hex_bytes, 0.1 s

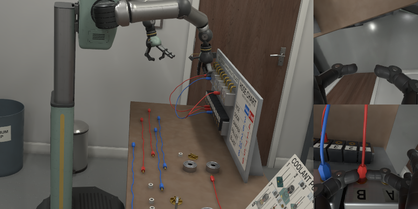R 335 598 2171, 17 98 7, -23 -3 97, 9, tips 0 -19 129, 23 77 145, 0 7 128, -23 78 145. L 56 581 2367, 30 95 -9, -90 31 30, 26, tips 0 23 129, 23 -101 130, 0 -21 130, -23 -100 132. Base. Camera 818, 3 34 94, 100 -9 0

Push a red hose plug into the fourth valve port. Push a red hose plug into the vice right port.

832801808800800800FFF8007CE82D80080080080083483F8008008007FC7FC804800800800CB4800800800800800800800800800800800800800800800
